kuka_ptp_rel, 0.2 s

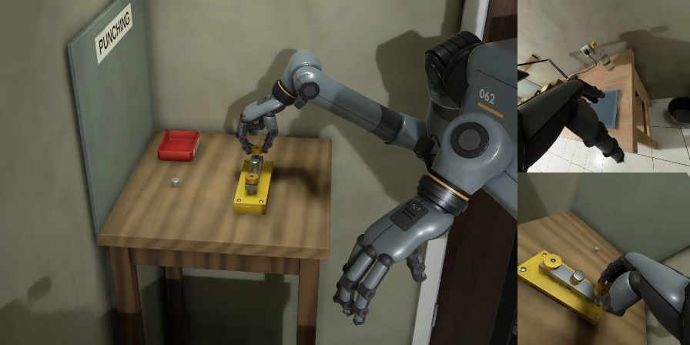R joints -24 21 40 131 30 -84 10, 320 -562 88, 1 0 -100, 85 -53 1, 19, tips 17 29 123, 25 66 125, 6 64 124, -13 41 59. L joints 41 62 -30 142 51 -100 69, 483 147 254, 0 0 -100, -100 0 0, 96, tips 17 13 122, 29 -106 123, 6 -107 125, -18 -107 121. Torso joints 676. Base. Camera 931 685 822, -38 -78 -50, -90 44 0

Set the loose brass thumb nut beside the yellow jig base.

R: PTP_REL {A1 0.48, A2 1.00, A3 0.95, A4 0.36, A5 0.97, A6 -1.41, A7 0.32}
R: GRIP(5.4)
R: SET_thumb({thumb_x -2.0, thumb_y -14.3, thumb_z 5.1})
R: SET_index({index_x 0.1, index_y 6.9, index_z 1.5})
R: SET_middle({middle_x 0.0, middle_y 6.1, middle_z 2.4})
R: SET_ring({ring_x -0.1, ring_y 0.3, ring_z -1.5})
L: PTP_REL {A1 0.06, A2 -0.03, A3 -0.05, A4 -0.01, A5 -0.01, A6 -0.04, A7 0.03}
